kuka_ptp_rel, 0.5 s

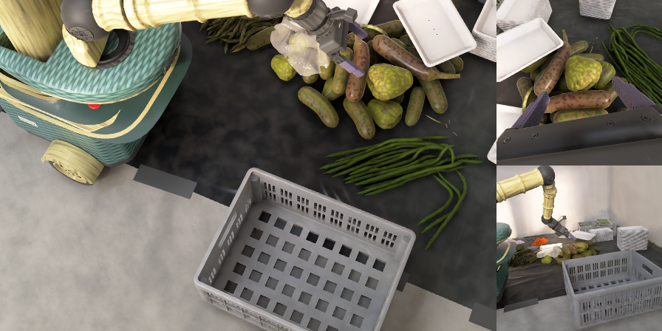R joints -14 69 36 110 42 -57 131, 550 323 168, 68 15 -72, 30 -95 9, 110. Torso joints 65. Camera 793 -620 1578, -23 36 -90, 90 43 -7

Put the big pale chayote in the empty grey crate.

PTP_REL {A1 -0.63, A2 3.97, A3 -1.83, A4 -9.39, A5 0.66, A6 4.70, A7 -4.59}
